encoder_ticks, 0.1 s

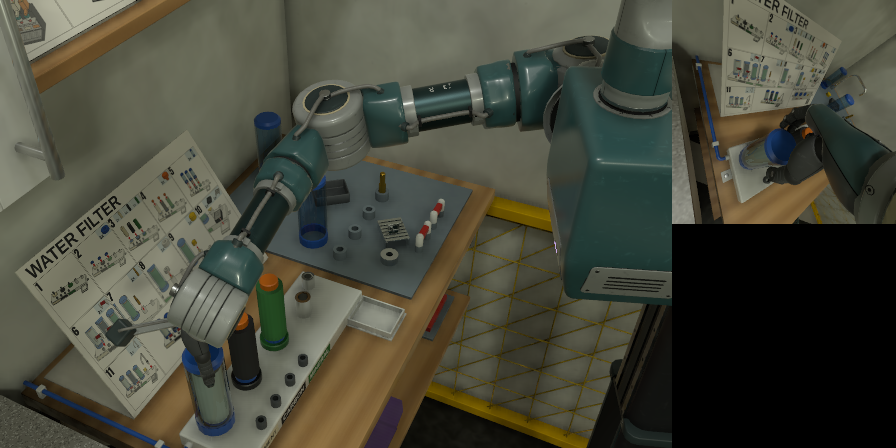R joints 81 -4 -99 69 60 -107 138, 559 83 183, 0 0 -100, 41 -91 0, 67, tips 15 6 125, 24 87 125, 6 88 125, -10 41 60, -22 40 54. Torso joints 852. Base. Camera 282 708 962, 10 -76 -64, -99 -12 -2
2965,2007,922,2833,2730,830,3620,67,15,6,125,24,87,125,6,88,125,-10,41,60,-22,40,54,852,0,0,2048

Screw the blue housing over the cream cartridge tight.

2991,2090,889,2995,2647,950,3435,68,15,5,124,23,88,125,6,88,125,-9,39,64,-21,38,57,852,0,0,2048
